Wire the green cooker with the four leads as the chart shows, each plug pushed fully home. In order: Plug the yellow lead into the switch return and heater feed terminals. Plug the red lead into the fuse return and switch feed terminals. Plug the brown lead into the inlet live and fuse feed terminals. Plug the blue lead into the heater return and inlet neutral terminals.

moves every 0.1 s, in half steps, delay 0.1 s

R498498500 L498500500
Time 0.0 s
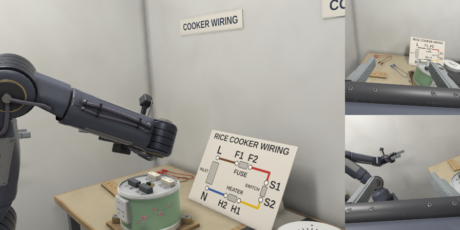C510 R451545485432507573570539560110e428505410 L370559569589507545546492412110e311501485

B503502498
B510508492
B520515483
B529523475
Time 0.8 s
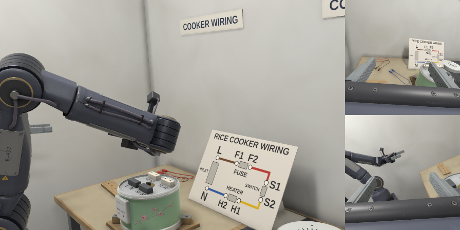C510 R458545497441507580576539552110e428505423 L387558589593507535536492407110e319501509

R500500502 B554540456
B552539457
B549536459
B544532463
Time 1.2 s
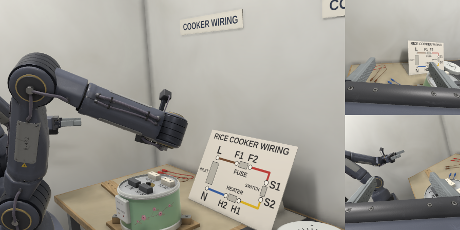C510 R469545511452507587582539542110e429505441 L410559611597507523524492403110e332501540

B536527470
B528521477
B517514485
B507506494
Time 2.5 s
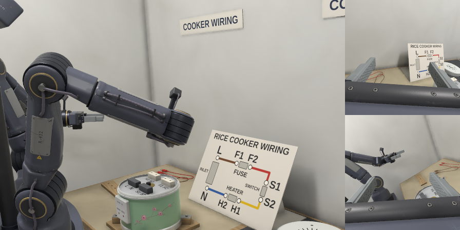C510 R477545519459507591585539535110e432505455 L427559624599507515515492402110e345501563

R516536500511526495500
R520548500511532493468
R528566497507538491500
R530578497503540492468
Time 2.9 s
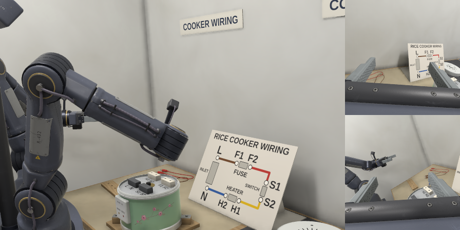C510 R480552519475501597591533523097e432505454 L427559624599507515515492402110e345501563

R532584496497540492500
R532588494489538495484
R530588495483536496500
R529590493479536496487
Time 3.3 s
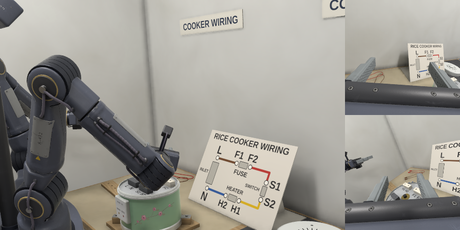C510 R487569518503503600596529497053e435507453 L427559624599507515515492402110e345501563

R527590493476532499500
R525590493472530499488
R523592493470526499500
R523594491468524500500
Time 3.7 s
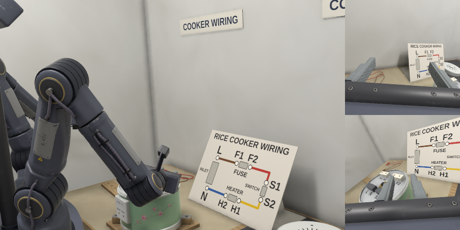C510 R493588516526519595592524470028e440509453 L427559624599507515515492402110e345501563

R521594492464522502500
R519594490462520504500
R515594490462516506500
R513594490460514507497
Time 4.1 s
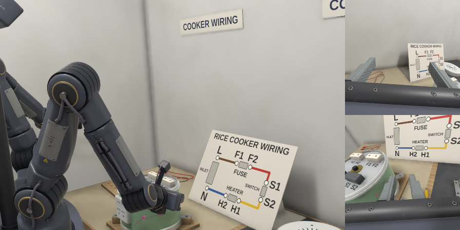C510 R498607515540541582586515451028e446512454 L427559624599507515515492402110e345501563

R507582491460510507500
R503568492462508506500
R501552492469506508500
R498536496477504507500
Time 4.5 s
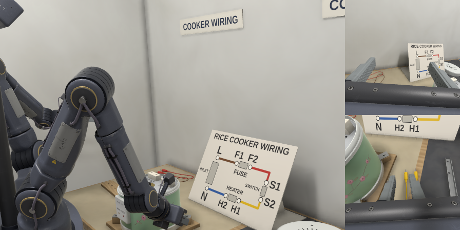C510 R500625513543563565581504442025e453515457 L427559624599507515515492402110e345501563

R498518498
R498506498494502501500
hold
R498498500500500500500
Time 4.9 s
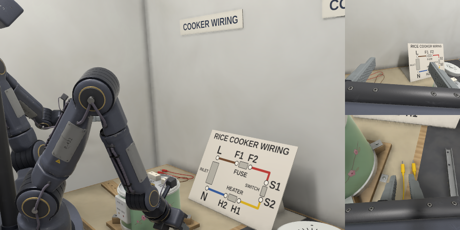C510 R500630512542571556580500440025e456515461 L427559624599507515515492402110e345501563

hold
R500498500
hold
hold
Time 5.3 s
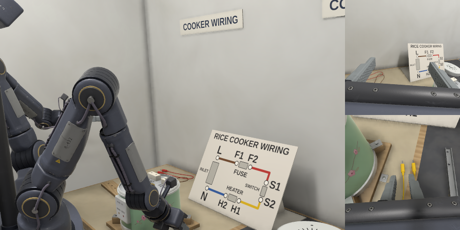C510 R500630512542571556580500440025e455515461 L427559624599507515515492402110e345501563

R498498500
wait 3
R498498500
hold
hold
R517524526
R534550548500502498500
R538562550
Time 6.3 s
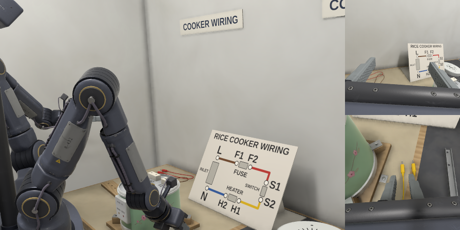C510 R501632514542571556580500440025e458516462 L426558623599507515515492402110e345501563

R528552537
R514530519
hold
hold
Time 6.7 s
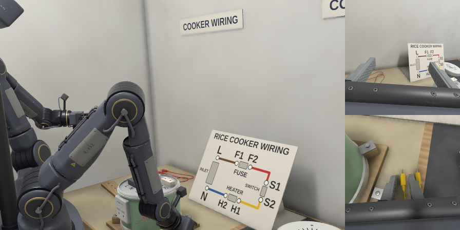C510 R507643522543571556579500439025e470525472 L427559624599507515515492402110e345501563

hold
hold
R498502500
R498506500
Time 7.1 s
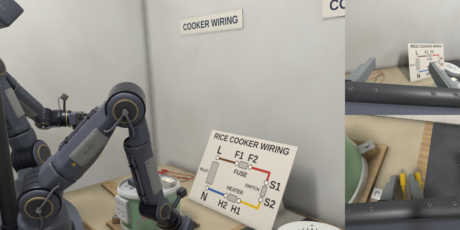C510 R507643522543571556579500439025e470526472 L427559624599507515515492402110e345501563

R498508500
R498508500
R498508500
R498508498
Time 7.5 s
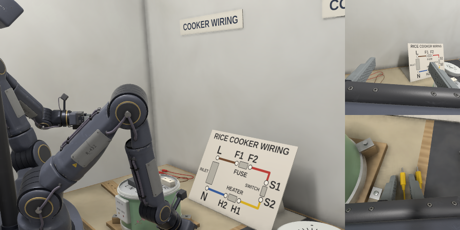C510 R507645522543571556579500439025e472527473 L427559624599507515515492402110e345501563

R498498500
hold
hold
hold
hold
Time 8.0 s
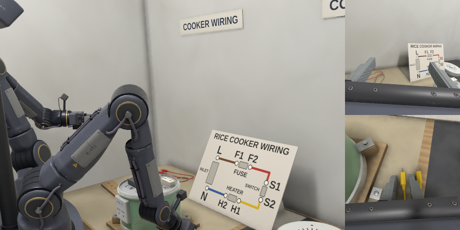C510 R507645522543571556579500439025e472527473 L427559624599507515515492402110e345501563

hold
R500498498
R500498496502502502475
hold
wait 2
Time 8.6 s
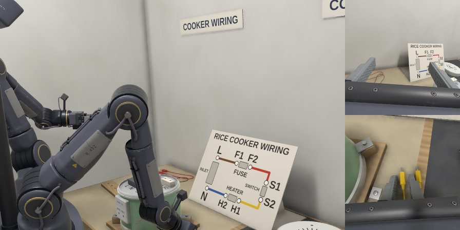C510 R507645522543571556579501438021e472527472 L427559624599507515515492402110e345501563

hold
hold
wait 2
R501488494 L500500496506504501500
R507474487498498498500 L503500492513510505495
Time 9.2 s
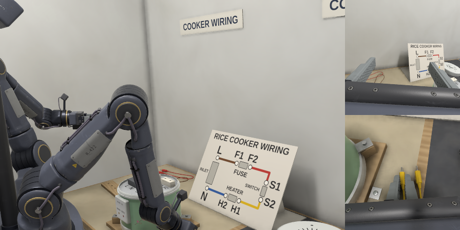C510 R507645522543571556579501438010e472527472 L427559624599507515515492402110e345501563

R512456481495496494500 L509500487521518508500
R514442478491490489500 L510500485527522507492
R515426474486484483500 L514502480529524507500
R517412470481480478500 L516502478531526507489
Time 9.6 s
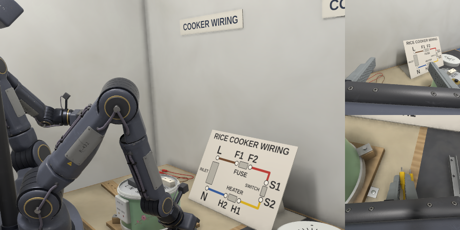C510 R509637518544571555581496441010e465521468 L429559621599510505504506400110e345501566

R519406470479478476500 L517502476531526507500
R517402474477476476500 L517502476531526507497
R515404476477476478500e416456487 L517502476531526505500
R512408479477478478500e420460503 L516502478529524503496
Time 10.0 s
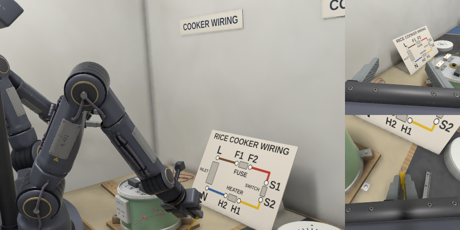C510 R513618513547571552586475456010e448511460 L433560617598516490486527405096e345500571

R510404481477478478500 L516502480528524501500
R512402481477476478500 L516502478530526501497
R510402483475476479500 L517502476530526501500
R508402483475476479500 L517502476530526501497
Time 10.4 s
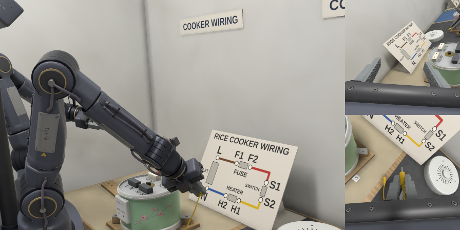C510 R516598509550572549586456476010e432504460 L436560612595521476469546417089e345500576

R508400483475476479500 L518502478530526499500
R508404483476478481500 L516502478530526497497
R506402485474478481500 L516502478530526497500
R507402487474476481500 L516504478530526497496
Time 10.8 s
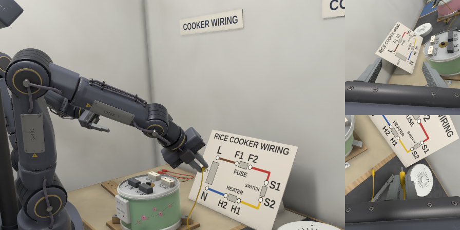C510 R518578505553572545581441499010e420502455 L440561608589527464455562436083e346500580

R505400487474476481500 L516504478530526495500
R503402492474476481500 L516502480527526493497
R498398498474476481500 L516502480527528493500
R494400505474476483500 L516502480527526493497
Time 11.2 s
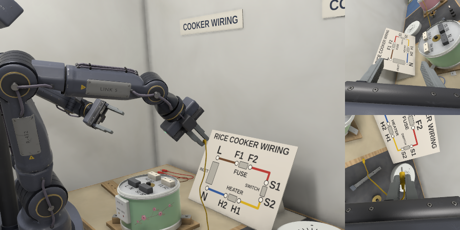C510 R519557503556572540570433524010e414503451 L444562603582533454448575460076e347501585

R487402512474476483500 L516504480527526493500
R482404516474476483500 L516504478527528493497
R475406527472476483500 L516502478527528491500
R470412536472476483500 L514502480527528489497
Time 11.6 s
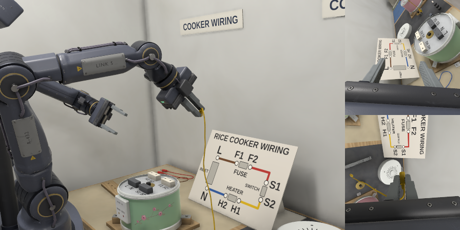C510 R517537505558573536555432548010e413504450 L448563599574539445446583486070e349501591

R463420545474478483500 L514502480527526489500
R457424549474478485500 L514504480527528489496
R452432554472476485500 L516502480527528489500
R450440560472476485500 L516504482525528487497
